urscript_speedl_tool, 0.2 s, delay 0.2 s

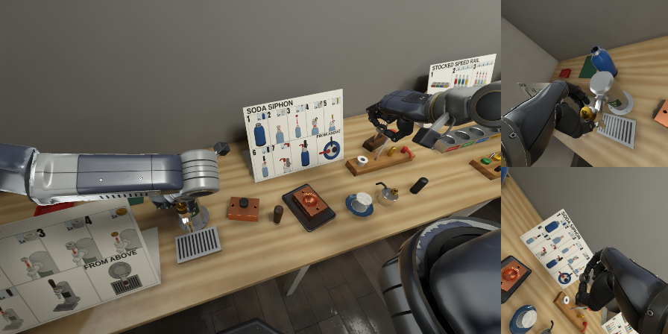R 320 350 427, 11 94 32, -54 -21 82, 9, tips 17 29 106, 18 62 108, 6 45 64, -10 42 58, -22 41 52. L -178 492 304, 0 100 0, 86 0 -50, 34, tips 14 -22 125, 24 -70 125, 6 -71 125, -10 -41 60, -22 -40 55. Base. Head -17 49. Camera 726, 0 75 66, 100 0 0

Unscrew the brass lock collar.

speedl(in_tool([0.001, 0.001, -0.001, 0.00, 0.00, 0.00]), a=5) # right
rq_move(241) # right
set_thumb([0.000, 0.000, 0.000]) # right
set_index([0.000, 0.000, 0.000]) # right
set_middle([0.000, 0.000, 0.000]) # right
set_ring([0.000, 0.000, 0.000]) # right
set_little([0.000, 0.000, 0.000]) # right
speedl(in_tool([-0.003, 0.001, 0.004, -0.02, 0.00, 2.08]), a=5) # left
rq_move(165) # left
set_thumb([0.000, 0.000, 0.000]) # left
set_index([0.000, 0.000, 0.000]) # left
set_middle([0.000, 0.000, 0.000]) # left
set_ring([0.000, 0.000, 0.005]) # left
set_little([0.000, 0.000, 0.000]) # left
set_base([0.000, 0.000, 0.00])
set_head([0.00, 0.00])
